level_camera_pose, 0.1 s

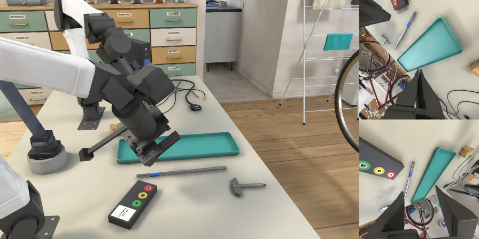R -95 376 558, 20 78 60, -59 -39 71, 75. L -130 338 722, 57 82 -10, -55 47 69, 3. Camera 477, 0 46 89, 100 0 0
R476594390520578560441461571075 L467584431557582490445547569003

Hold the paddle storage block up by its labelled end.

R473595377525572564425472561075 L465582427549587491444539573000
